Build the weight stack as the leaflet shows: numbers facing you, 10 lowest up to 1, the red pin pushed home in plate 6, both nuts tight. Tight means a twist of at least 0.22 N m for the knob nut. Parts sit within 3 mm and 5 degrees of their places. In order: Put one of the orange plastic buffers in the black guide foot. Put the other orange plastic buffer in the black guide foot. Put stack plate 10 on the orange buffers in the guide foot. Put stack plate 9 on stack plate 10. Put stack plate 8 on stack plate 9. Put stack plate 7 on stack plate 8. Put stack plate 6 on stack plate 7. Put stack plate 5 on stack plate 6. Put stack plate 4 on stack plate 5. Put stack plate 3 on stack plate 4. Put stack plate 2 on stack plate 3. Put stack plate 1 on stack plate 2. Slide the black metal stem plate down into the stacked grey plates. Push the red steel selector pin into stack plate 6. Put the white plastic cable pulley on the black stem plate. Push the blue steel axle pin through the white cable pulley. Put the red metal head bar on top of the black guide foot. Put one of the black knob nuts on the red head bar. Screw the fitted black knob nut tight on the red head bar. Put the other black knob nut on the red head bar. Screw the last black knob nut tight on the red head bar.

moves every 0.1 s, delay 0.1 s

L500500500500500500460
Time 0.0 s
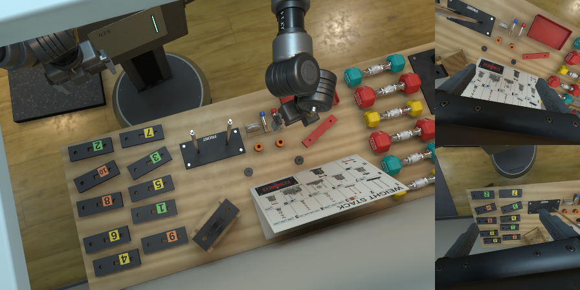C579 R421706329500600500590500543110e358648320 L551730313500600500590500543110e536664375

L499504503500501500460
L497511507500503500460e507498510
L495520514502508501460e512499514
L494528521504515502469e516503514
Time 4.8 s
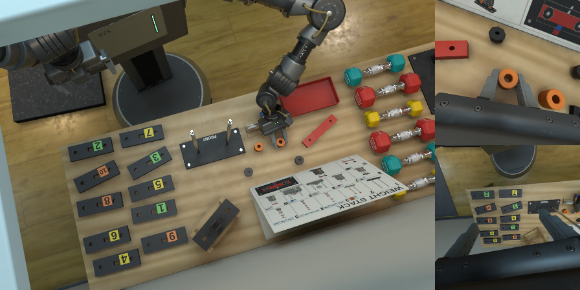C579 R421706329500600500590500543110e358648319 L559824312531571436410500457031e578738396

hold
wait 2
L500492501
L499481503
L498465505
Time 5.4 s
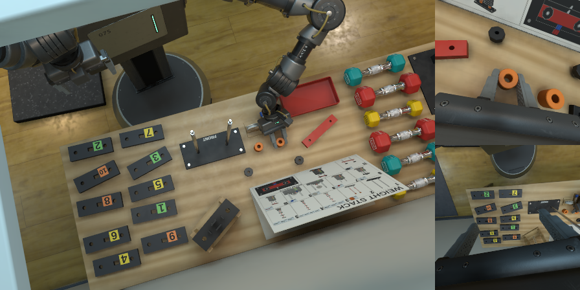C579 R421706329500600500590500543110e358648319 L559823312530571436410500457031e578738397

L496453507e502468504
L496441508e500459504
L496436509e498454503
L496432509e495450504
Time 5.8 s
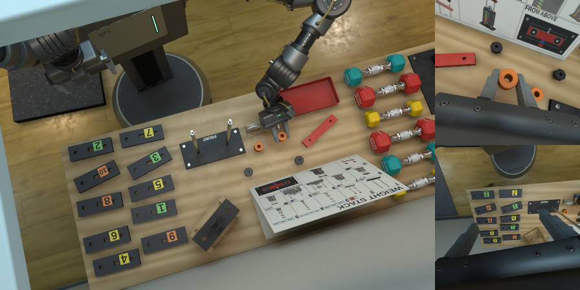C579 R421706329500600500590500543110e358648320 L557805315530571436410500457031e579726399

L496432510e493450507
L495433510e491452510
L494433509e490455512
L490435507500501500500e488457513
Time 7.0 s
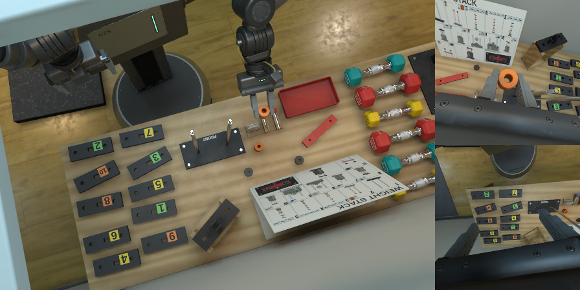C579 R421706329500600500590500543110e358648319 L529734316517571432403500477031e562676402

L440484484500513500500e473479474
L437496483500512501500e471483467
L436505483500511501500e469487462
L442509485500510500500e469491464
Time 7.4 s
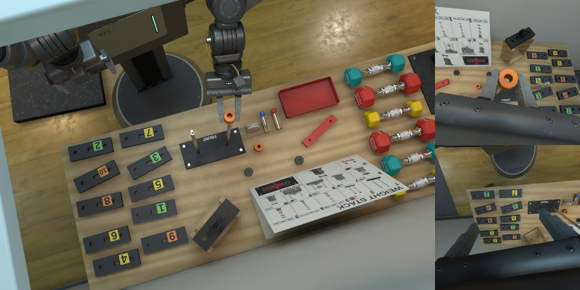C579 R421706330500600500590500543110e358648319 L504726309504571430400500494031e550666392

L451508488499508500500
L467505492
L481503496500502501500
L492501499
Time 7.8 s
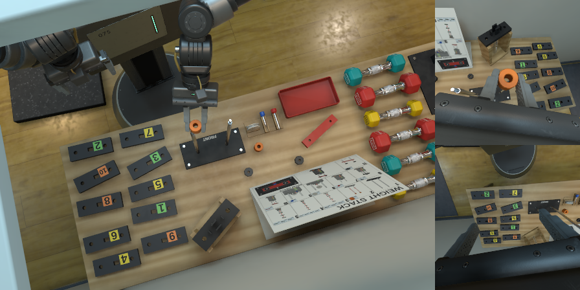C579 R421706329500600500590500543110e358648320 L484729304497571429400501505031e538663379

hold
hold
hold
L500500500
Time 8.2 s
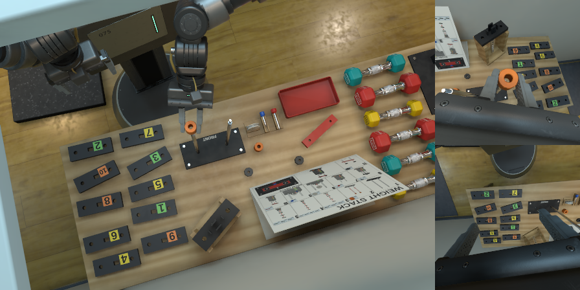C579 R421706329500600500590500543110e358648320 L482730303496571430400500506031e537663378

L500502499
L501505498499500499500
L501510498
L500513498
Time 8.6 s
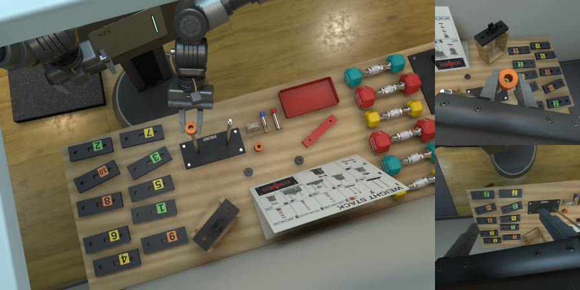C579 R421706329500600500590500543110e358648320 L482731303496571429400500506031e537663377

L500516499
L500516500
L500514501
L500511501
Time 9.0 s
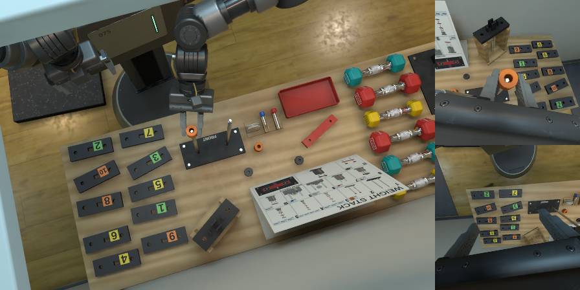C579 R421706329500600500590500543110e358648320 L482737303497571429400501506031e537666373

L500507500
L500503500
hold
hold
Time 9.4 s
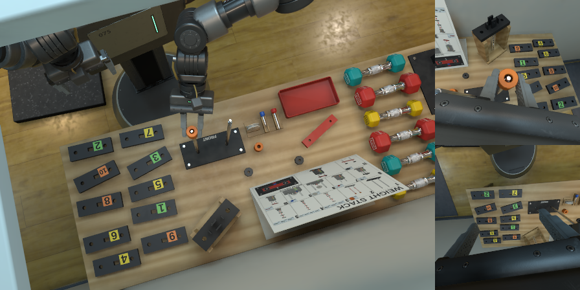C579 R421706329500600500590500543110e358648320 L482740303497571429400501506031e537668371

L500507500
L500516500
L500530500e497512483
L500541500e496518476
L499548500e495525470
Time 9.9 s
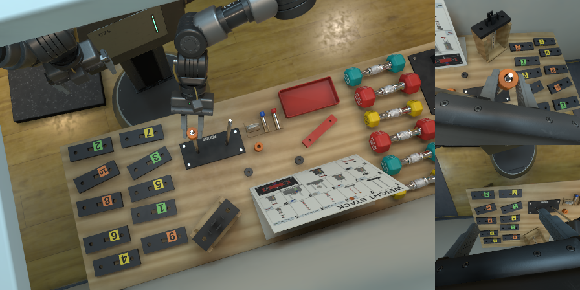C579 R421706330500600500590500543110e358648320 L482746303497571429400501505031e537670367

L500550500e495531468
L500551501e495534469
L500551501e495538470
L500552501e496543471
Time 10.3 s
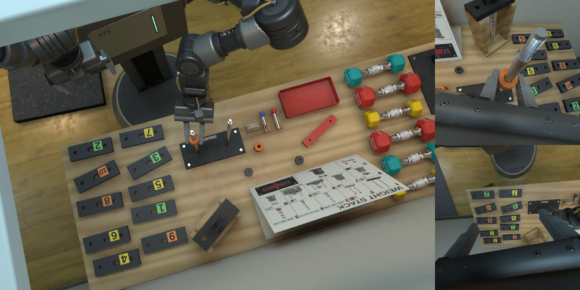C579 R421706329500600500590500543110e358648319 L482767303497571429400501505031e535682355

L500552500e498547473
L500553501e500550477
L500552501e503553482
L500552501e507557488
